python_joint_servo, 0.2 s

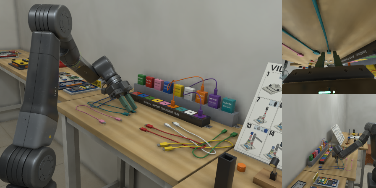R joints -34 29 92 -42 82 -54, 513 70 19, 16 -69 -71, 97 22 0, 27. Torso joints 204. Base. Camera -130 -672 385, 65 70 -29, 74 -67 4
arm.servo_j([-0.595, 0.503, 1.599, -0.728, 1.431, -0.949])
arm.gripper.move(0.027)
torso.move(0.204)
base.move(0.000, 0.000, 0.000)

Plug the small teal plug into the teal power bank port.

arm.servo_j([-0.596, 0.508, 1.606, -0.729, 1.422, -0.940])
